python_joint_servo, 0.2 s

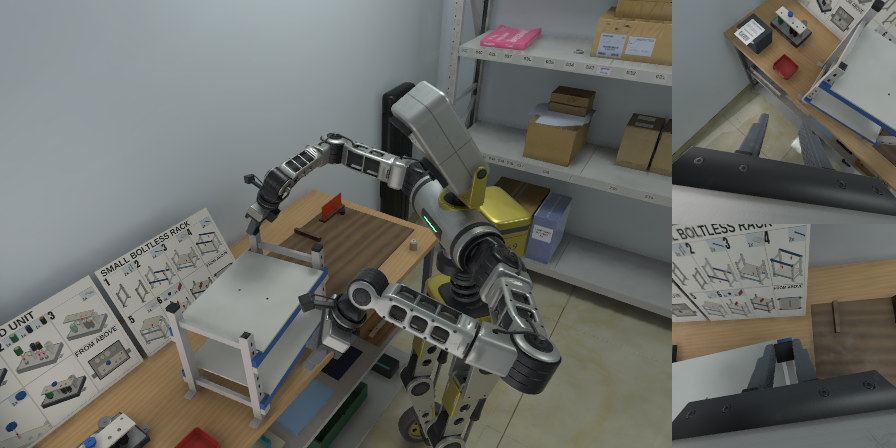R joints 101 50 -94 98 -112 93 87, 540 -304 1118, 38 -32 -87, -65 -76 0, 25. L joints 115 69 -97 110 -88 72 23, 490 281 1183, 51 -18 -84, -34 -94 0, 43. Torso joints 484. Base. Camera 594 955 1943, -20 -81 -55, -97 26 -3
right.servo_j([1.764, 0.868, -1.632, 1.703, -1.958, 1.618, 1.516])
right.gripper.move(0.025)
left.servo_j([2.011, 1.204, -1.685, 1.921, -1.536, 1.264, 0.399])
left.gripper.move(0.043)
torso.move(0.484)
base.move(0.000, 0.000, 0.000)

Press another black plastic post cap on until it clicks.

right.servo_j([1.747, 0.867, -1.638, 1.699, -1.966, 1.603, 1.518])
right.gripper.move(0.000)
left.servo_j([2.010, 1.200, -1.686, 1.917, -1.536, 1.263, 0.399])
